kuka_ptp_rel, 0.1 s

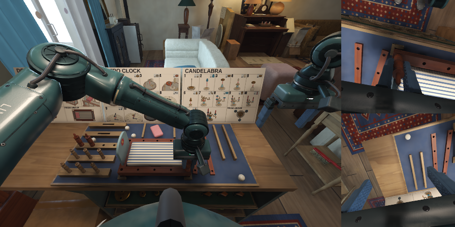R joints 130 67 -123 112 -75 89 -139, 401 -331 265, 0 -1 -100, 2 100 -1, 110. L joints 101 -2 -117 97 99 -62 93, 357 -64 96, 0 0 -100, 1 100 0, 19. Torso joints 481. Base. Head 0 41. Camera 113 0 556, 75 0 -66, 0 -100 0

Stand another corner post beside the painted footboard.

L: PTP_REL {A1 -0.03, A2 -0.01, A3 -0.02, A4 -0.03, A5 0.02, A6 0.03, A7 0.47}
L: GRIP(34.0)
